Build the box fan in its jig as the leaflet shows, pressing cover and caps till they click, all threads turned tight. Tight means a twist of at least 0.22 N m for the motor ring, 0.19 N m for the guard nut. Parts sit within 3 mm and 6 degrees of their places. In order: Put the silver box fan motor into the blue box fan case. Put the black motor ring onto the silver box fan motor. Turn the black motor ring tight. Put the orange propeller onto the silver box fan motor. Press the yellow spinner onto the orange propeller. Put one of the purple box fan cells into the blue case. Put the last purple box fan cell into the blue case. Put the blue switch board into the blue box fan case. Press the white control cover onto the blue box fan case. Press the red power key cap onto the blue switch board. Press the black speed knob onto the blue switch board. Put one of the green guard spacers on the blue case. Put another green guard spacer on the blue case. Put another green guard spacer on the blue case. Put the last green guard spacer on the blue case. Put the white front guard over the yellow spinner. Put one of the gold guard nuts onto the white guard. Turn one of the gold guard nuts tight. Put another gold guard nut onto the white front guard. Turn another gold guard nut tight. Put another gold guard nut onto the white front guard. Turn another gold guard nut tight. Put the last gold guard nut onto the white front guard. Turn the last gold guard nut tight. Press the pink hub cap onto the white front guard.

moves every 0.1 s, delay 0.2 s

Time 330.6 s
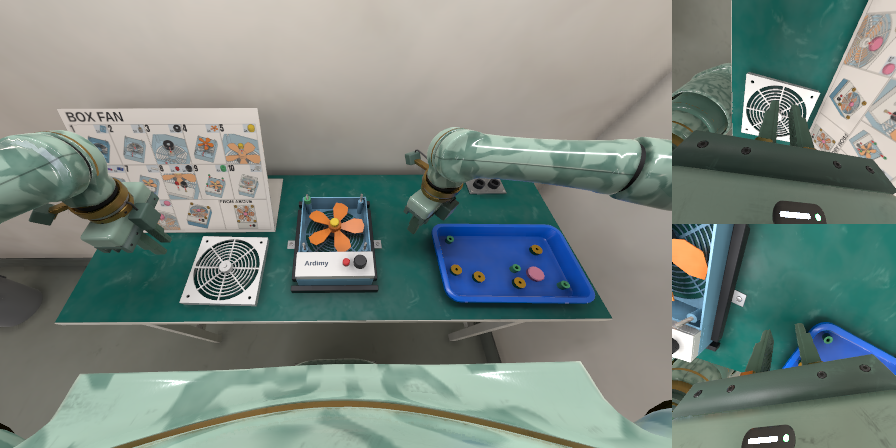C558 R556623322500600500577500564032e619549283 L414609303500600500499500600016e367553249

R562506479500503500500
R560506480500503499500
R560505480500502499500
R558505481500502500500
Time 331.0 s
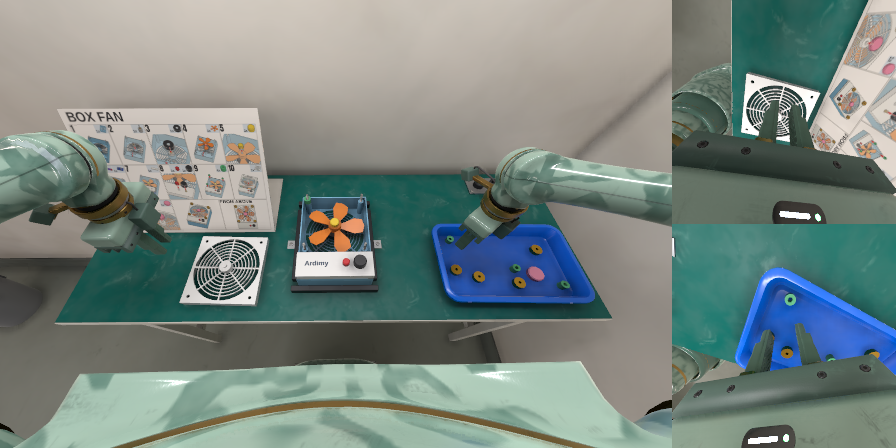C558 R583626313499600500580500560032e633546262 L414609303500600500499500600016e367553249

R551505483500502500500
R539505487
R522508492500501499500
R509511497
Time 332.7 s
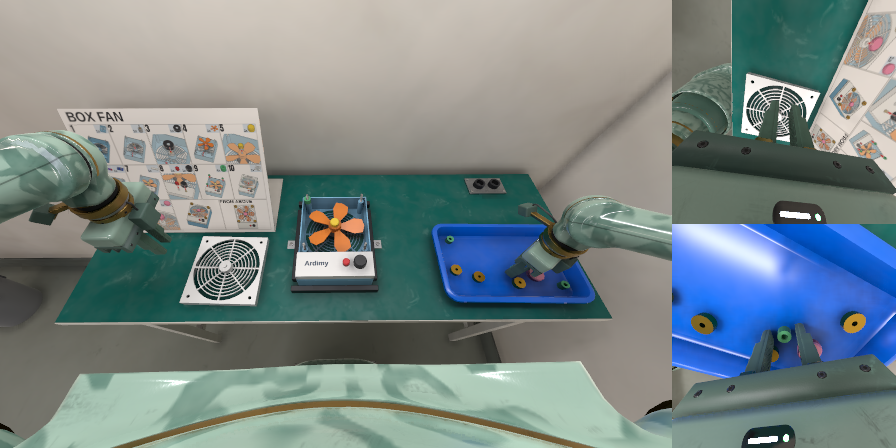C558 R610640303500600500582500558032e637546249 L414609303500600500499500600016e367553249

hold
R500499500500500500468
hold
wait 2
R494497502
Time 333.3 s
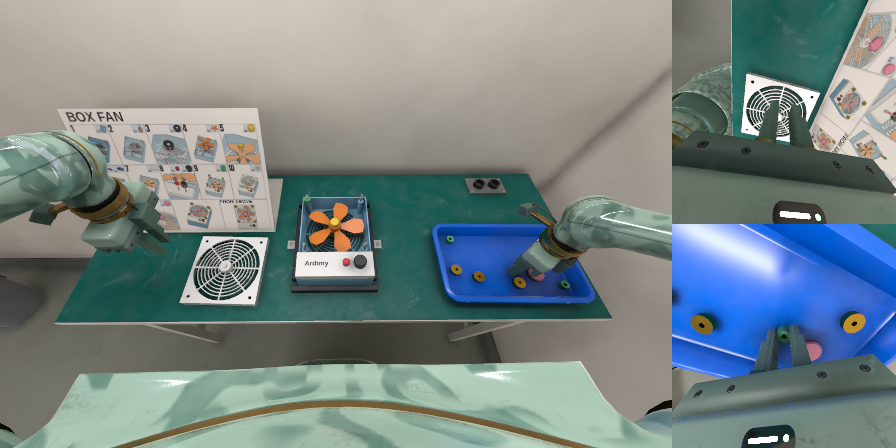C558 R610640303500600500582500558017e637546249 L414609303500600500499500600016e367553249

R484492507
R471488514
R458486519e491505528
R450486523e486506537
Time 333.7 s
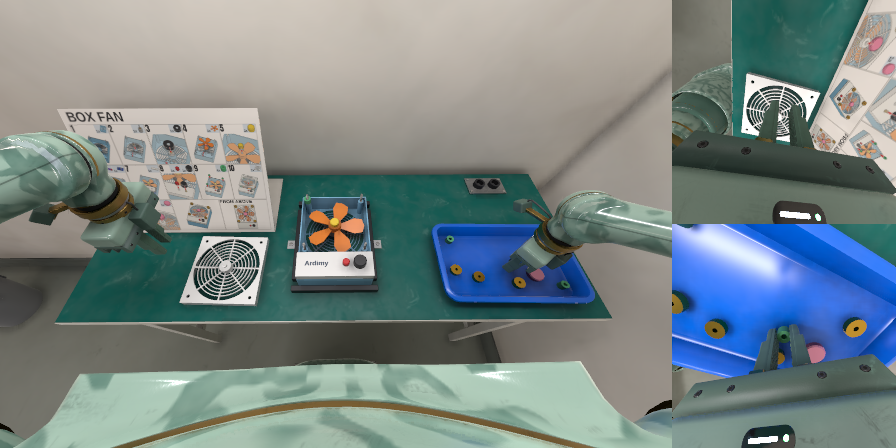C558 R604637307500600500582500558017e636547253 L414609303500600500499500600016e367553249

R447486524e482506541
R447486524499500501500
R447486524
R448486524
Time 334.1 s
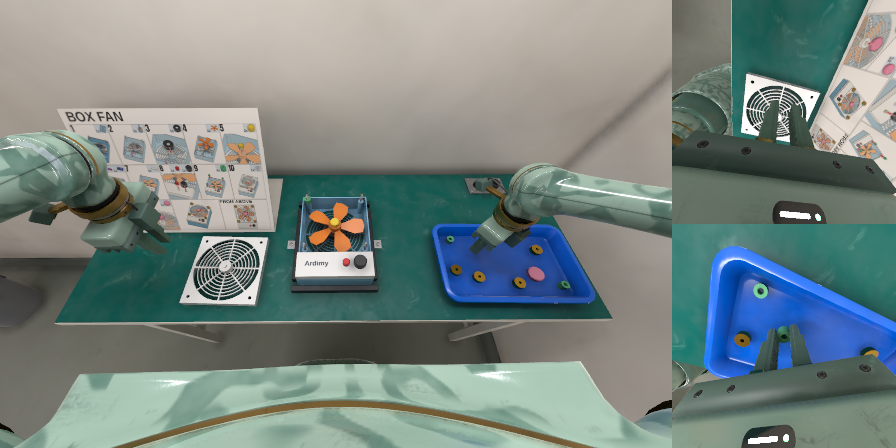C558 R581631317500600499582500558017e629549270 L414609303500600499499501600016e367553249

R447486524
R447486524
R447486524
R448486524
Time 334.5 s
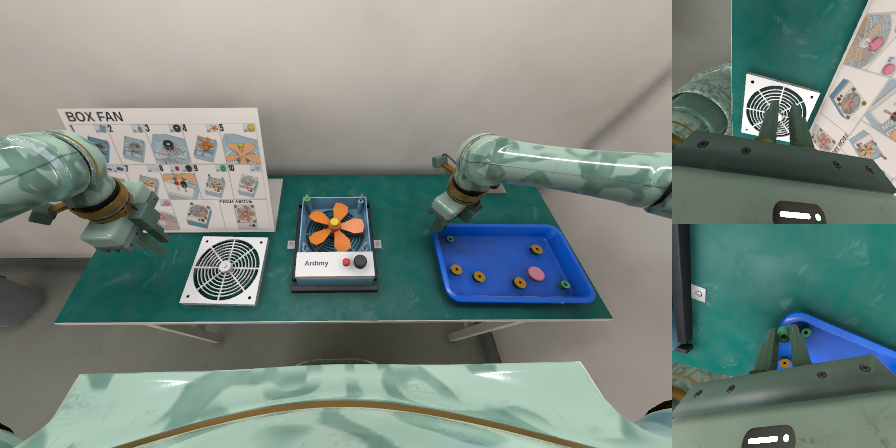C558 R558625327500600499582501558017e615550288 L414609303500600499499501600016e367553249

R447486524
R447486524
R449487523
R455488520
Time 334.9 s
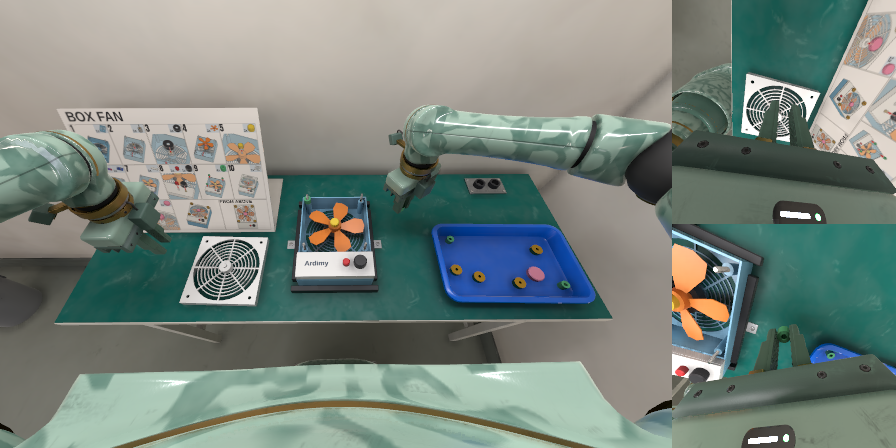C558 R535619338500600499582501558017e595549301 L414609303500600499499501600016e367553249

R464491516
R476496512
R488503506
R496506502
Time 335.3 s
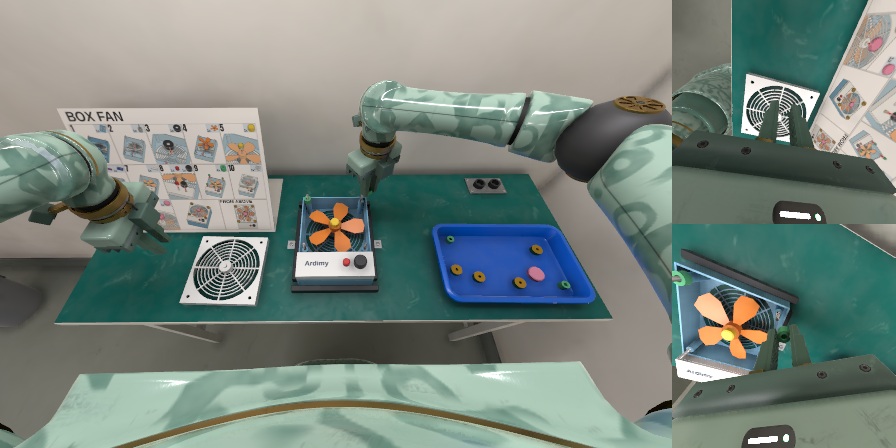C558 R519616346500600499582501558017e579548307 L414609303500600500499500600016e367553249

R500504500
hold
R500500499
hold
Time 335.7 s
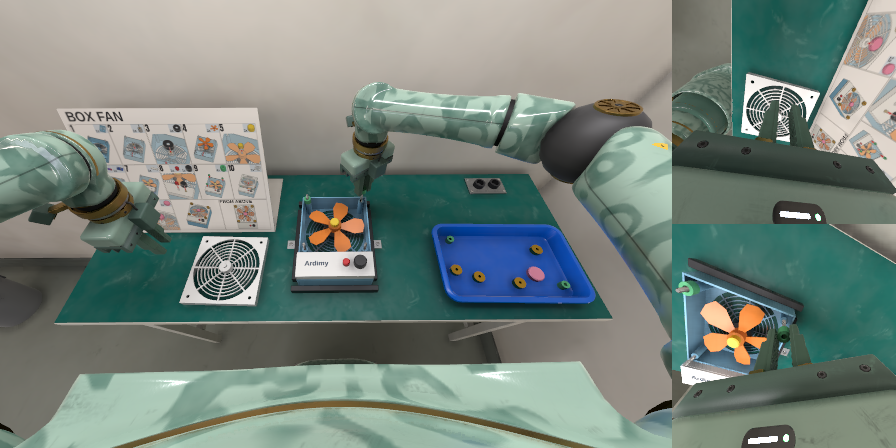C558 R518618346499600499582501558017e577549307 L414609303500600500499500600016e367553249

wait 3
R500501500
R501503500
R500506500501500499500
R500508500
R500511499500500500500
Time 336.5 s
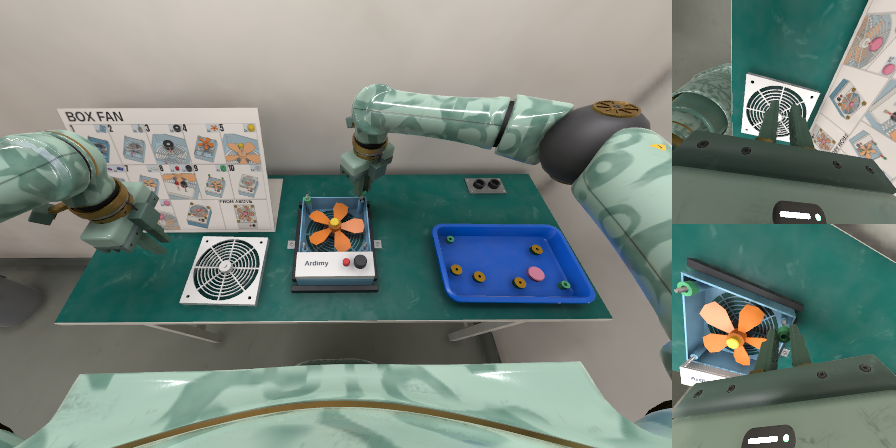C558 R518619346500600499582501558017e577550307 L414609303500600499499501600016e367553249

R501513499
R501515500
R500513500
R500508499
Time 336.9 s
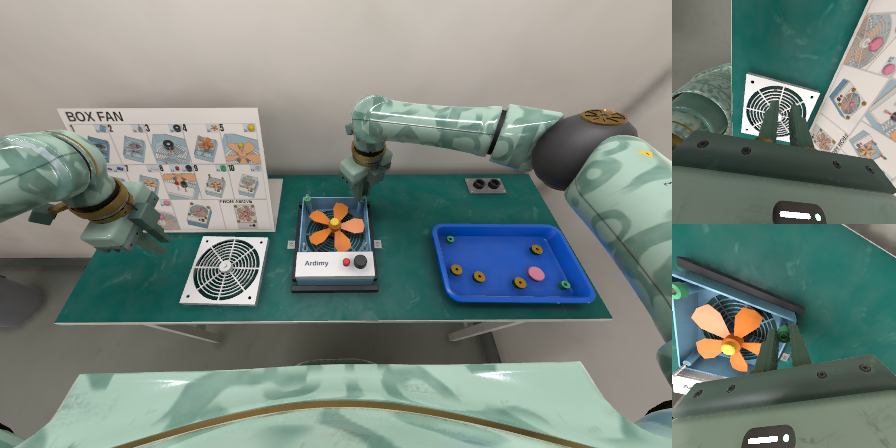C558 R518624346500600499582500558017e576553307 L414609303500600500499500600016e367553249

hold
R500500500
hold
R500500500500500500511
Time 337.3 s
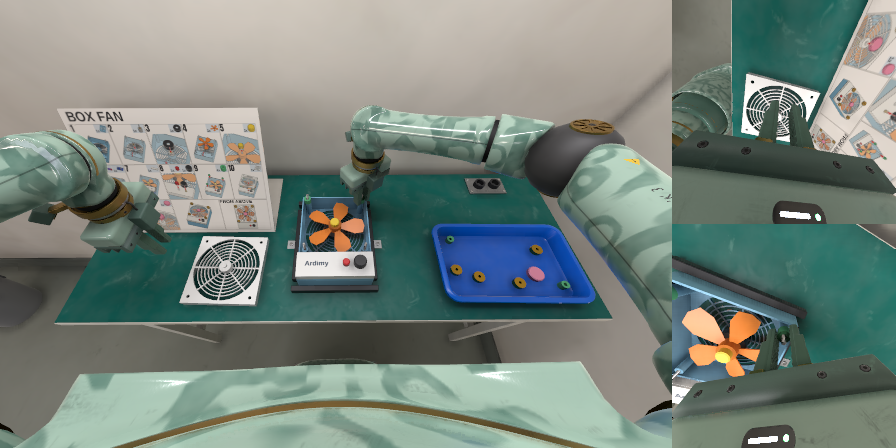C558 R518627346500600500582500558017e575555306 L414609303500600500499500600016e367553249

hold
hold
hold
R500497499
R501485499500501500500
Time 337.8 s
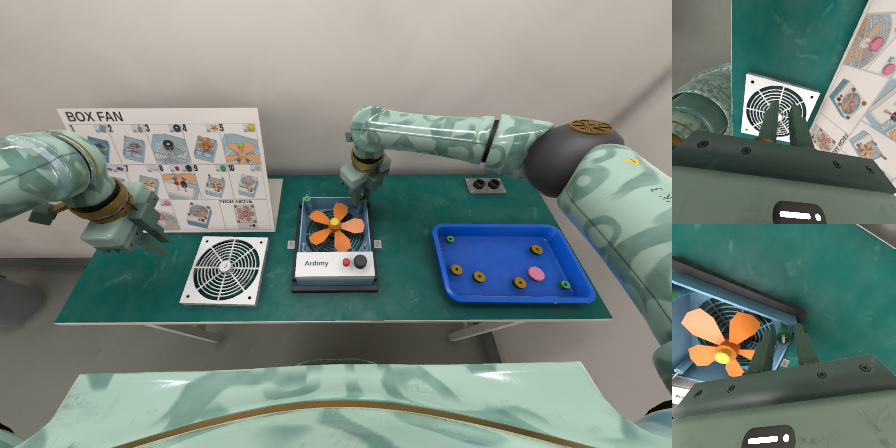C558 R518627346500600499582500558028e575555306 L414609303500600499499501600016e367553249

R504474499
R511476495500503500500
R519485491500505500500
R533496486500508500500
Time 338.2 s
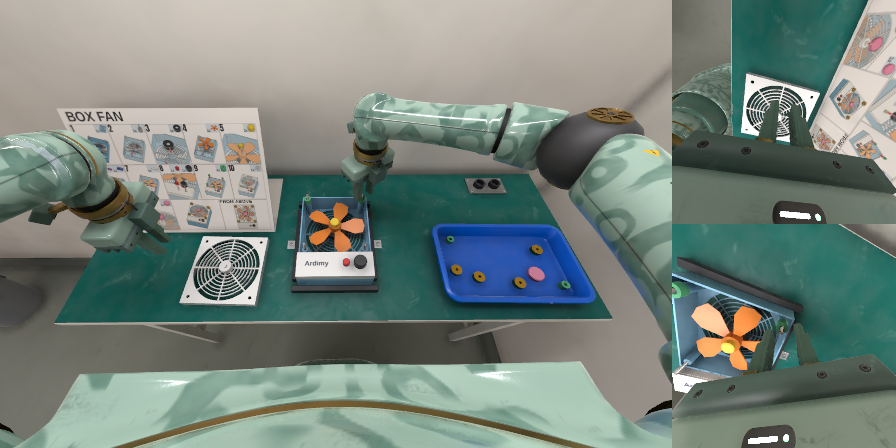C558 R520619345500600500583500556028e579550307 L414609303500600500499500600016e367553249

R544505482500511500500e543495485
R551510479499513500500
R553511478499514500500
R554511477500514500500
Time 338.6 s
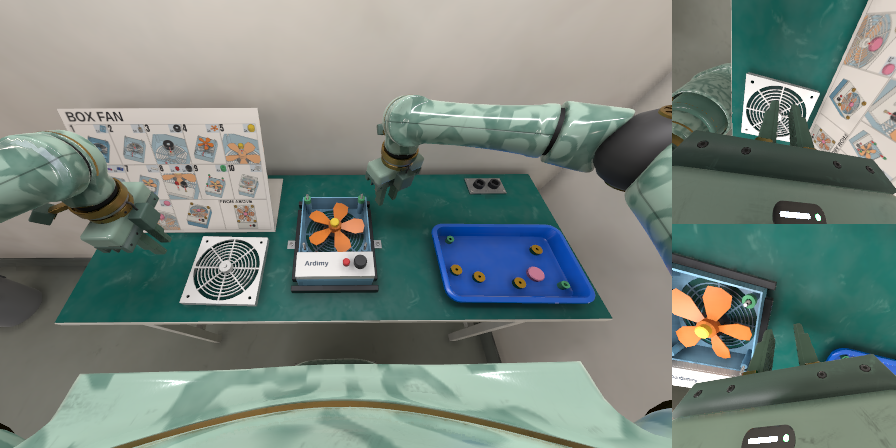C558 R537620338500600500591500542028e596548301 L414609303500600500499500600016e367553249

R554511477500514500500
R553510478499514500500
R550510479499513500500
R543509482500511499500
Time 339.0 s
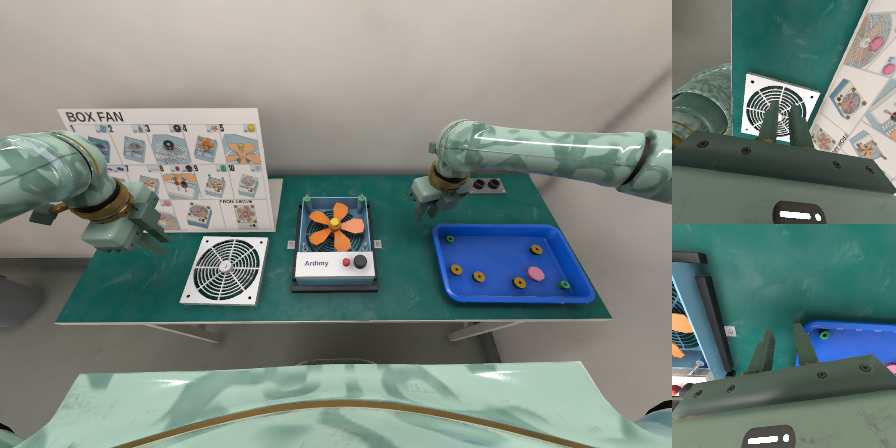C558 R561625329499600500598501522028e616548287 L414609303500600500499500600016e367553249

R532507486500508499500
R518510492500505500500
R507513497500502500500
R502509499
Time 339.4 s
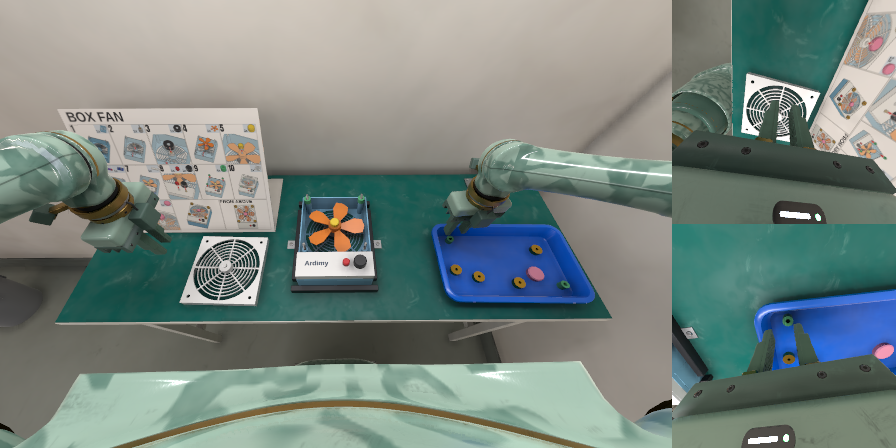C558 R575629323500600501600500509028e625549277 L414609303500600500499500600016e367553249

hold
hold
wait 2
R500509500
R500519500
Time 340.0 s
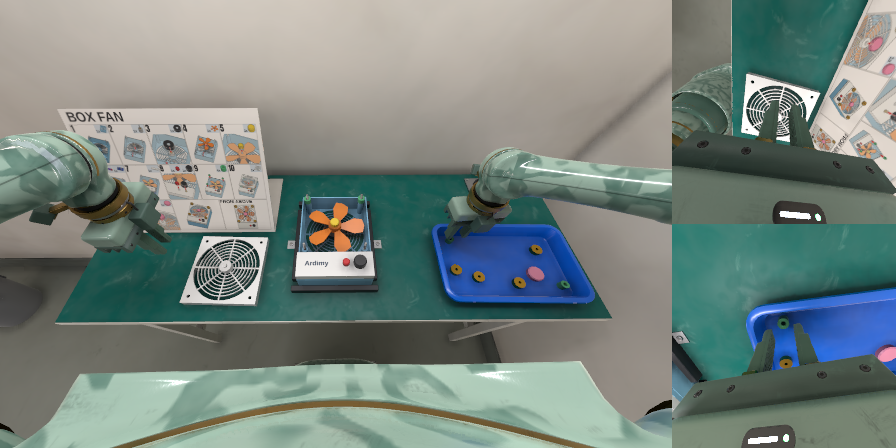C558 R575631323500600500600500509028e624550277 L414609303500600500499500600016e367553249

R499521499
R500516500
R500508499
R500502499
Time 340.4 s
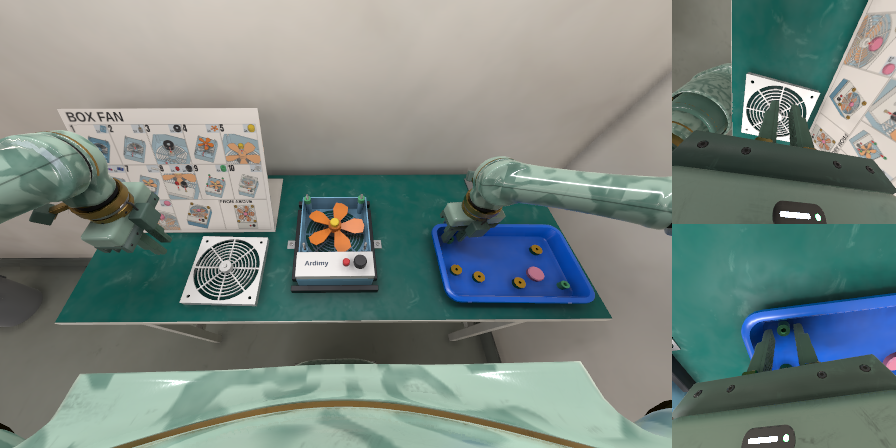C558 R575639322500600500600500509028e623553278 L414609303500600499499501600016e367553249

hold
hold
hold
R500500500500500500472
hold
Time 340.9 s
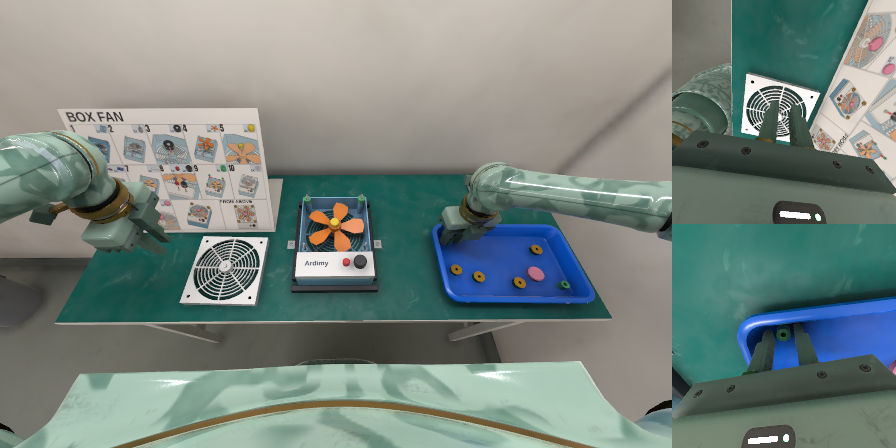C558 R575640323500600500600500509028e623554278 L414609303500600500499500600016e367553249

hold
hold
R498491499
R494476499
